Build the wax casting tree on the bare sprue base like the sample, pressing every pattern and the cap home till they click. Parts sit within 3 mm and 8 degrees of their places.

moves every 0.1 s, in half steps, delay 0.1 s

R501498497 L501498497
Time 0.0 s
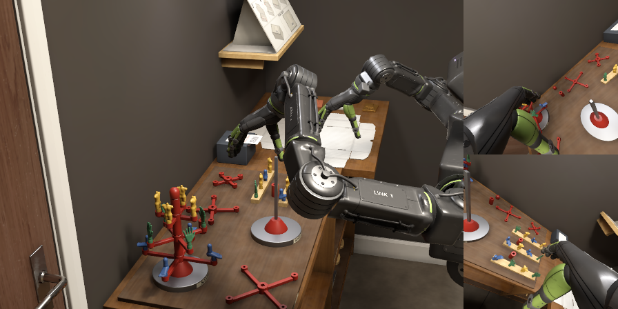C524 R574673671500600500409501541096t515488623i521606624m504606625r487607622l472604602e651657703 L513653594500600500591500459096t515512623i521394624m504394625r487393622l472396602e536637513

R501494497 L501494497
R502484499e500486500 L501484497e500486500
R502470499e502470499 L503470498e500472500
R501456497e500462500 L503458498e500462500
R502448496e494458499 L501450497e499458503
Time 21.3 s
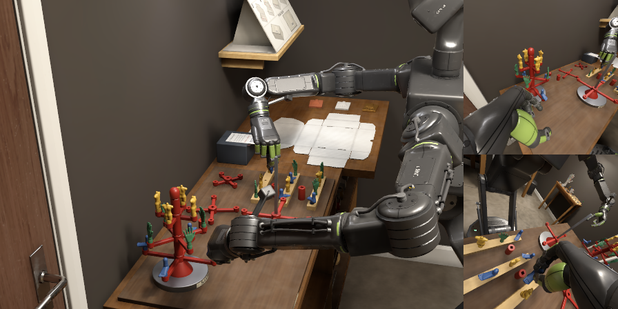C524 R525695670499600501527501404003t515538624i524555625m506557625r490542556l478541551e586647710 L501687539535579550582500442022t515479624i515427625m507457574r490460566l478461560e569630470

R523486382500516500500
R522496388500514500500t501514495
R516512418497512499500i498493498
R511526453497508499500
R506520481t500511496i498494498m500494497
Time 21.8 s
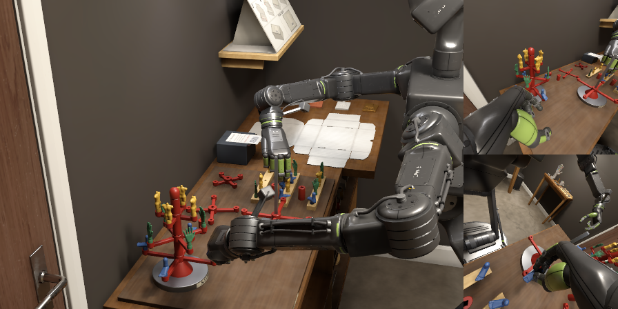C524 R530693640500600501514501401001t516539624i524555625m505556625r490543556l478541551e583650706 L501687539535579550582500442022t515479624i515427625m507457574r490460566l478461560e569630470

R502506496t500509497i498495499
Ri498495498
hold
R504498502498498501500i499495498m500495498
R503502505493488505500
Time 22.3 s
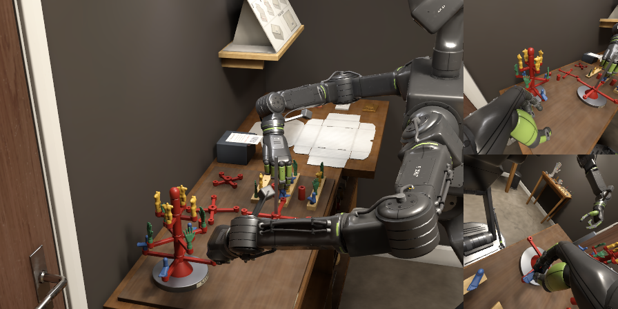C524 R530696638500600500512500401002t516539624i524555625m505556625r490543556l478541551e583652706 L501687540535579550582500442022t515479624i515427625m507457574r490460566l478461560e569630470

R504504509490476510500
R506504508493480507500
R505504504e498496501
R501506502
R501508502
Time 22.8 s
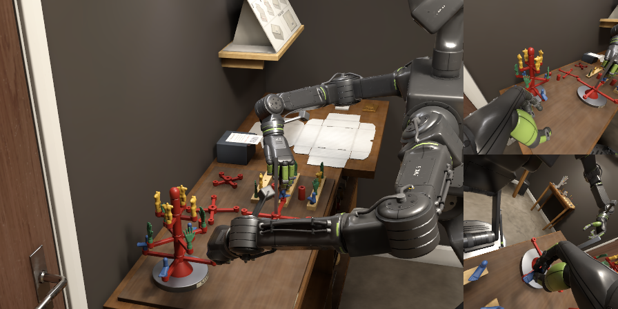C524 R531698638496600494525496403002t516539624i524555625m505556625r490543556l478541551e584653706 L501687540535579550582500442022t515479624i515427625m507457574r490460566l478461560e569630470

R503508501
R503508501
R501508502
R501510502t499509497
R503510501
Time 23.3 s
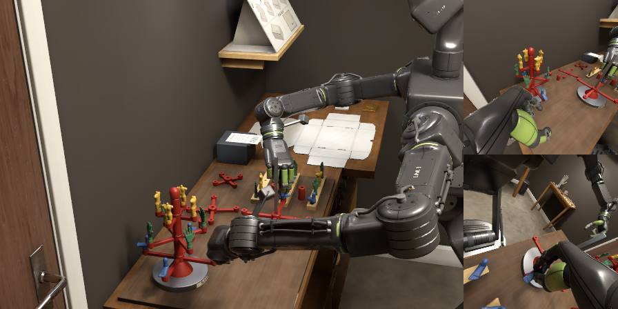C524 R530700639496600494525496403002t516539624i524555625m505556625r490543556l478541551e584654705 L501687539535579550582500442022t515479624i515427625m507457574r490460566l478461560e569630470

R503510501
R503512501t499511496m500494497
R503514501t500513496i499494498m500493497
R503516501t500514495
R504520502m500493497
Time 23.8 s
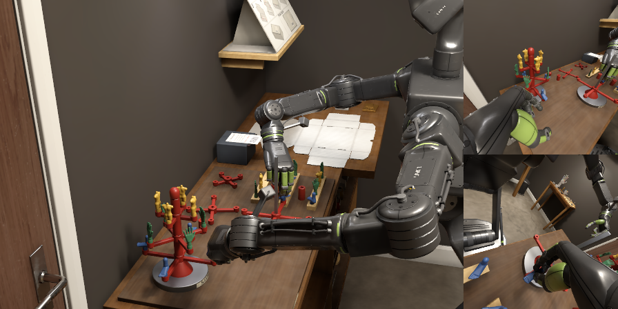C524 R530702638496600494525495403001t515539624i524554625m505556625r490543556l478541551e584655705 L501687539535579550582500442022t515479624i515427625m507457574r490460566l478461560e569630470

R501500502500500500500t501515494m500494497
hold
hold
R503502501
hold
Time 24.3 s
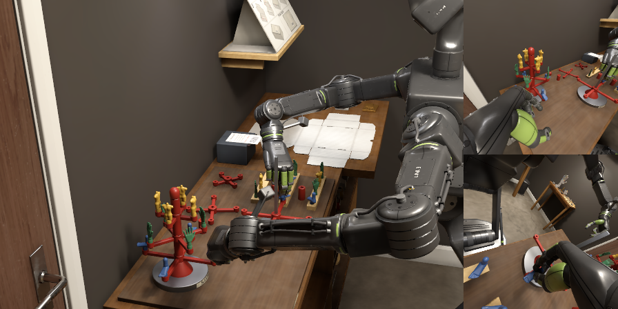C524 R530702639496600494525495403001t516539624i524554625m506556625r490543556l478541551e584655705 L500687540536579550582500442022t515479624i515427625m507457574r490460566l478461560e569631470

hold
R503502501t500511497i498495498m500495498
R503500501t500504499i499498499m500498499
Rt500499500i500501500m500501500
R503496501t500497500i500503500m500503500
R503476501t500496500i500505500m500505500
R505454507500498500500t500489500i501513500m500512500r500498504l500500503
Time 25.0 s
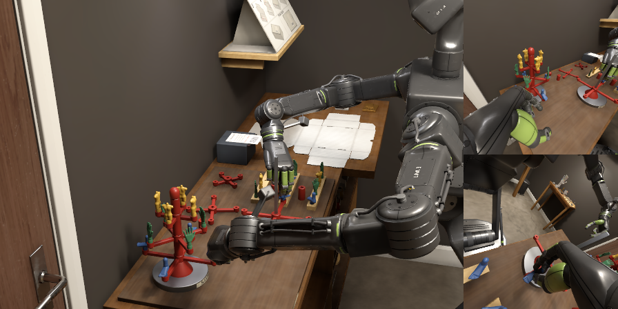C524 R531701638496600494525495403006t516536624i524557625m505558625r490543556l478541551e584655705 L501687539535579550582500442022t515479624i515427625m507457574r490460566l478461560e569630470

R509444535502490499500i500513500m501512500l500499503
R515448565503480498500i499507500m501505500r500498507l501498506
R520472593503470498500i499501500r500499504
R525500609503466498500m500498500r500500504l500500503e519482521
R526518616505464497500i500499500r500500502l500500502e521484520
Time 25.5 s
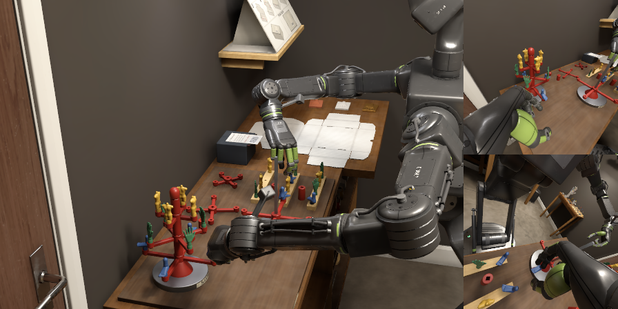C524 R534690654498600496542497409027t516526624i524568625m506568625r490541563l479539557e586649709 L501687539535579550582500442022t515479624i515427625m507457574r490460566l478461560e569630470

R527528613506462498500t499500500r500500502
R527540606506464498500r500500502
R523550593506468498500l500500501
R516552562504478499500r500499501
R509548530502488499500
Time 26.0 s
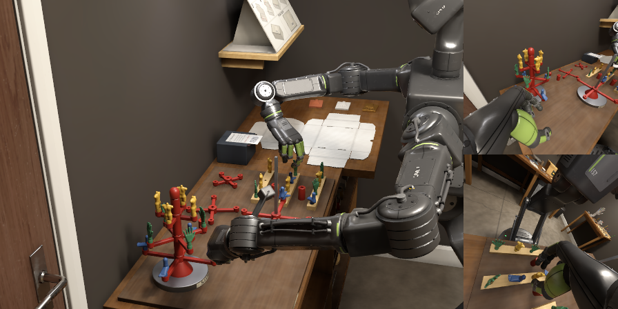C524 R540701682500600499568500426027t515526624i524568625m506568625r490541566l478539559e591648713 L501687540535579550582500442022t515479624i515427625m507457574r490460566l478461560e569630470

R505530511502494499500
hold
hold
hold
R500516500499500503500t500505500i500495500m500496500
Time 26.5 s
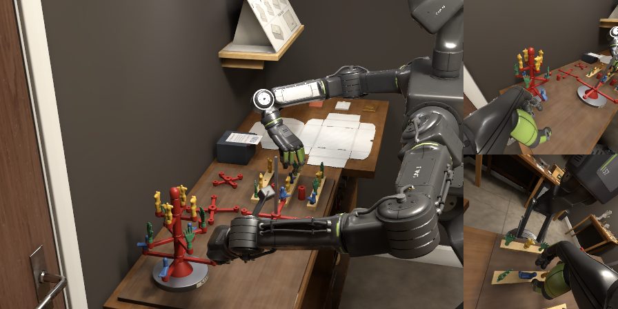C524 R541706685500600500571500429027t515526624i524568625m506568625r490540566l478539559e591650713 L501687539535579550582500442022t515479624i515427625m507457574r490460566l478461560e569630470

R498532501
R501530502t500505500i500495500m500496500
R503518501t500504500i500495500m500496500
R503508501t500504500i500495500m500496500
Rt500504500i500495500m500496500
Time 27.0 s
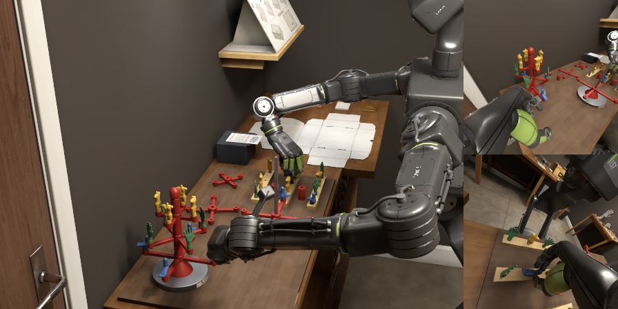C524 R540712685499600500571500429014t515533624i524560625m506562625r490540566l478539559e591652711 L500687540535579550582500442022t515479624i515427625m507457574r490460566l478461560e569630470

Rt500504500i500495500m500495500
Rt500504500i500495500m500495500
Rt500505500i500494500m500495500
Rt500502499i499499499m500500499
Rt501507497i499497498m500498498r500501499l501500499
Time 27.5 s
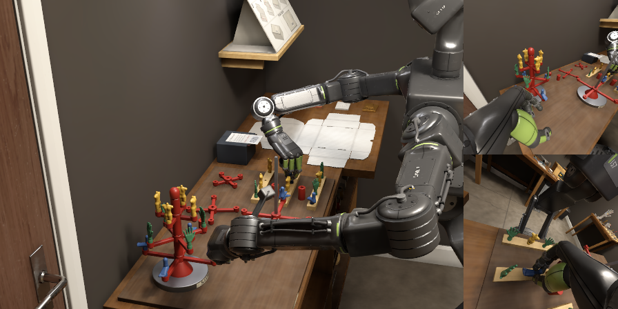C524 R540712685499600500571500429004t515536625i525554626m506556626r490540566l478539559e591652711 L501687539535579550582500442022t515479624i515427625m507457574r490460566l478461560e569630470

Rt502513495i498495497m500495497r500500497l501500497
Rt502515494i498493497m499493497
Rt501514495r500500497l501500497
R503494501r500500497
R503472501t501512496i498492497r500500497l500500498
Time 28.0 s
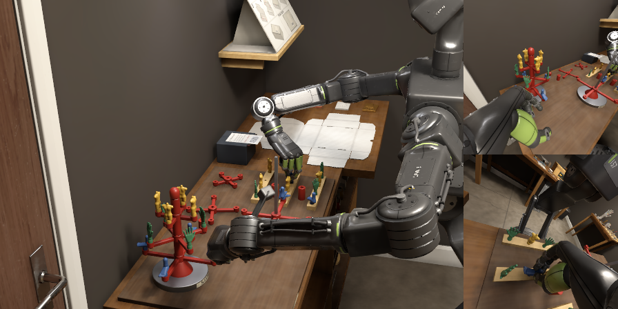C524 R540712685499600500571500429002t515539623i524555625m506556625r490540562l479540556e591652711 L501687540535579550582500442022t515479624i515427625m507457574r490460566l478461560e569630470

R505448497498504501500r500500497l500500498e504476512
R518430478498518501500e523472523
R536426453500534500500r500501497l500501498e543476531
R551442426500546500500
R558462404499554498500
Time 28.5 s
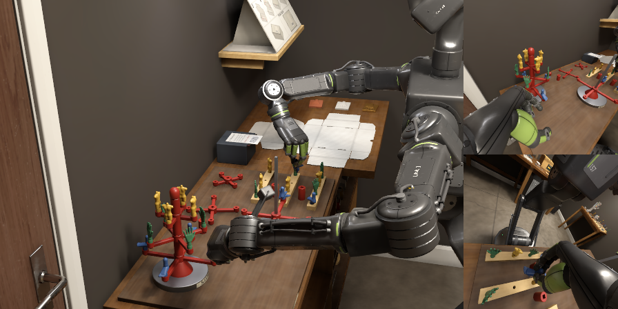C524 R545697677499600500557501418002t515538624i523555625m505556624r491540558l479540553e597647716 L500687540535579550582500442022t515479624i515427625m507457574r490460566l478461560e569630470

R551476392497560499500r499501499l500501499
R540482385497564499500
R522488380497566499500
R505490380498566501500t500513496r500501499l500501499e480506492
R486494378498566501500e451512478
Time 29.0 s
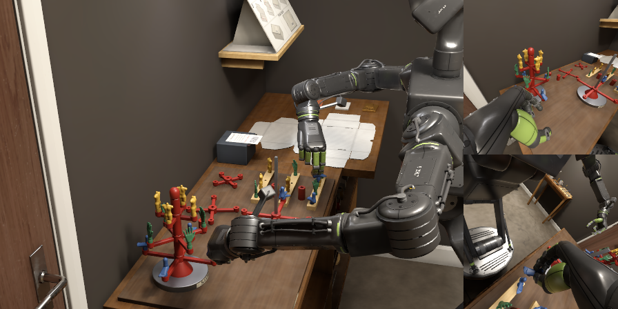C524 R555692646500600501502501400002t515538624i523555625m505556624r490541557l478541552e607647720 L501687540535579550582500442022t515479624i515427625m507457574r490460566l478461560e569630470

R470498380497562502500e427520461
R459502385497558502500e414532443
R454508395497554502500
R463520426498542501500
R478528457498526501500
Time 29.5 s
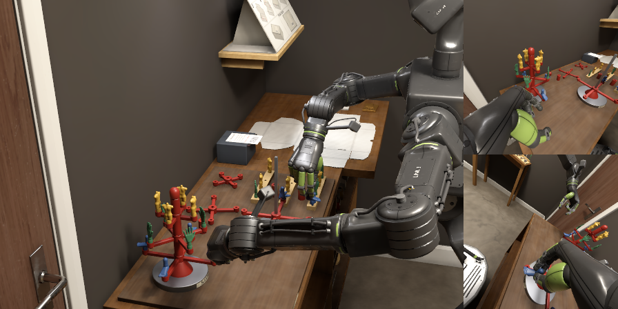C524 R546693616500600500450500413002t515539624i523555625m505556625r490542556l478542551e588654708 L500687539536579550582500442022t515479624i515427625m507457574r490460566l478461560e569630470

R490520482499512503500
R498506497499504503500
hold
hold
R503498501500498500500
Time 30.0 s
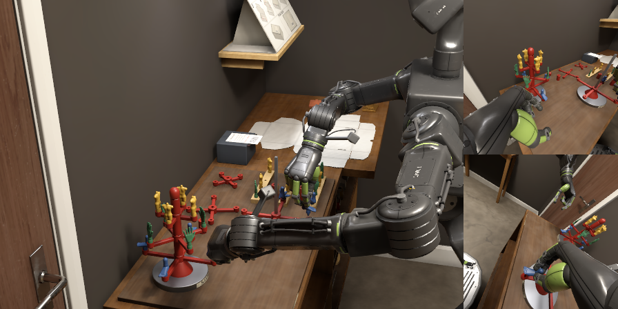C524 R544697613500600500443500418002t515539624i523555625m505556625r490542556l478542551e584658703 L501687540535579550582500442022t515479624i515427625m507457574r490460566l478461560e569630470

R505502504499490503500
R506504505496480505500
R505504504
R504504502498494501500
R504506499
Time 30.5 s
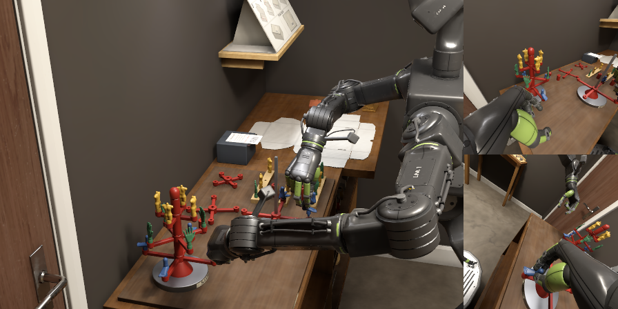C524 R544698613498600498451497413002t515539624i523555625m505556625r490542556l478542551e586658704 L501687540535579550582500442022t515479624i515427625m507457574r490460566l478461560e569630470

R503508501
R503510501
R501510502
R502508503t499512495i499493497r500501499
R504508502
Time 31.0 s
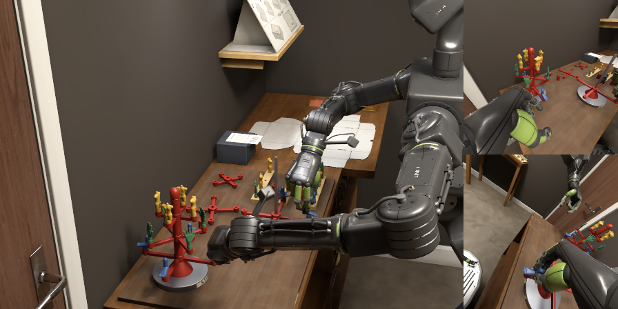C524 R544701613498600498451497413002t515539624i523555625m505556625r490542556l478542551e586660704 L501687539535579550582500442022t515479624i515427625m507457574r490460566l478461560e569630470

R503510501
R501510502
R501512502
R501514502
R504516502
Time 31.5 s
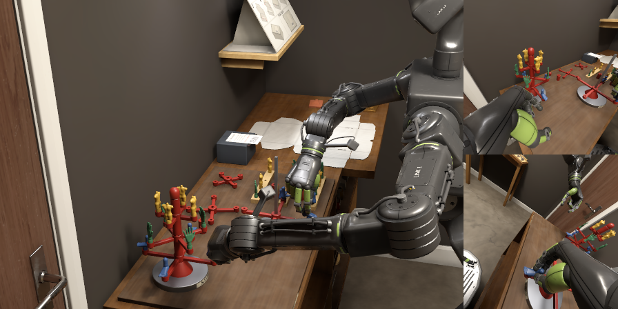C524 R544702613497600498451497413001t514538623i524553624m505556624r490543555l478542551e587661704 L501687539535579550582500442022t515479624i515427625m507457574r490460566l478461560e569630470

R504520502
R504524502
R504498502502500499500t503513496
hold
hold
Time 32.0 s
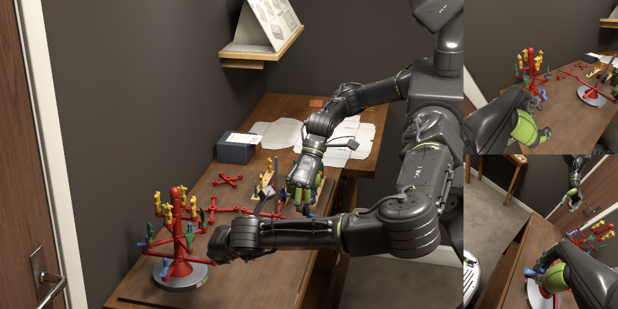C524 R544702613497600498451497413001t514539623i524553624m505556624r490543555l478542551e587661704 L501687539535579550582500442022t515479624i515427625m507457574r490460566l478461560e569631470

hold
hold
hold
R506504501502500503500t502517493i498492497m500492496
R508506502505500511500t502519493i498491497m500491496
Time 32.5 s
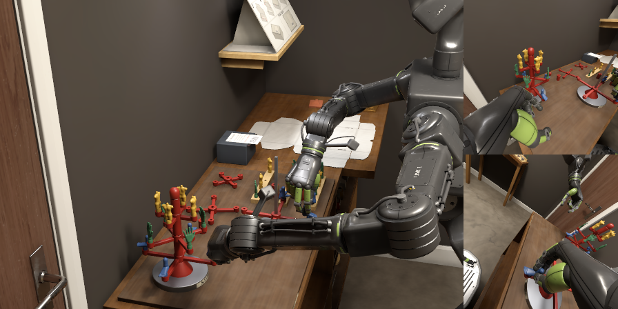C524 R544702613497600498451497413001t514539624i524553624m505556624r490543555l478542551e587661704 L501687540535579550582500442022t515479624i515427625m507457574r490460566l478461560e569630470

R508508502506502513500
R507512503
R504516502
R504520502
R503524505
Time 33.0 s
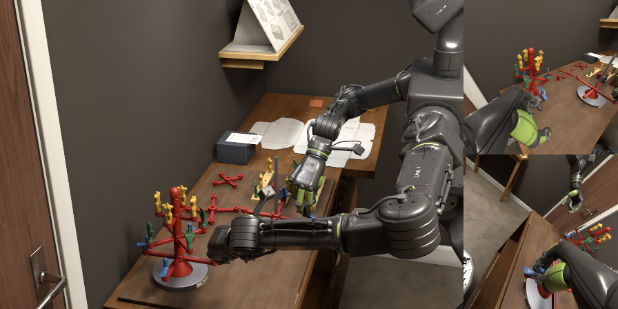C524 R545703612489599501451495413000t514539624i524552625m505556624r490543555l478542551e588662704 L501687539535579550582500442022t515479624i515427625m507457574r490460566l478461560e569630470

R503530505
R503534505
R500498500500500500500
R499498503
hold
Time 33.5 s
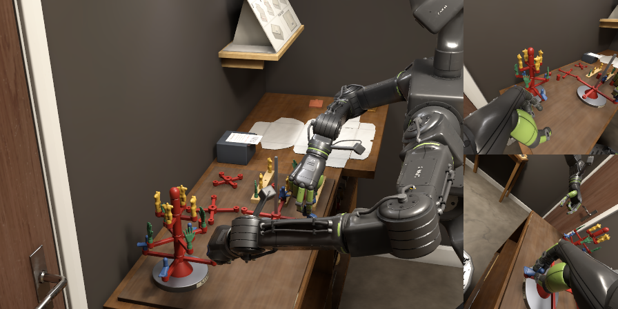C524 R544702612489599500451494413000t514539624i524553625m505557625r490543555l478542551e588662704 L501687539535579550582500442022t515479624i515427625m507457574r490460566l478461560e569631470

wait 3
Rt501509497i498496498m500495498
R501500502t501500500i500499500m500499500
Rt500498500i500502500m500502500
R501498502t500496500i500504500m500504500
R501498502t500490500i502514501m500511500r500499502l500499501
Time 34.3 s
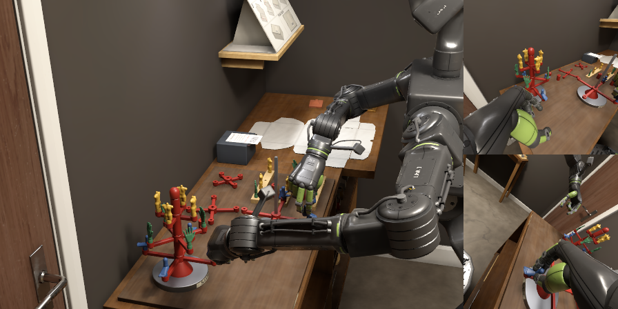C524 R544702612489599500451494413003t514537624i524553625m505557625r490543555l478542551e588662704 L501687539535579550582500442022t515479624i515427625m507457574r490460566l478461560e569630470

R501494502t501489500i500516500m501513500r500498506l501498505
R501478502t501493500i499511500m501506500r500499504l500499503
R503460505i499503500r500499503l501498505
R509446523501496497500i499499500r500499505l500500503
R513444547501490494500
